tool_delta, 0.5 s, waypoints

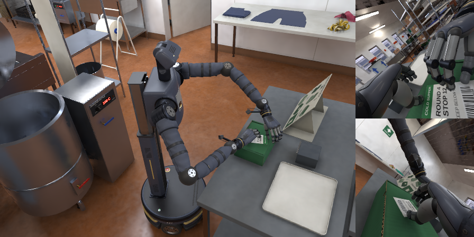R 352 1171 1204, 54 73 42, 56 -69 47, 32, tips 17 23 125, 21 69 125, 4 70 125, -12 70 122, -28 72 109. L 457 1171 1182, 10 91 -40, -22 41 89, 49, tips 15 -15 124, 21 -79 125, 4 -79 125, -12 -80 122, -27 -82 109. Base. Camera 2104, -5 63 77, 100 8 0

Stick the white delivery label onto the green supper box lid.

R501506501499502501498t499502499i500500500m500500500l500500500 L500504514502501500508t499508500i500499500m500500500r500500500l500500500 B500500501
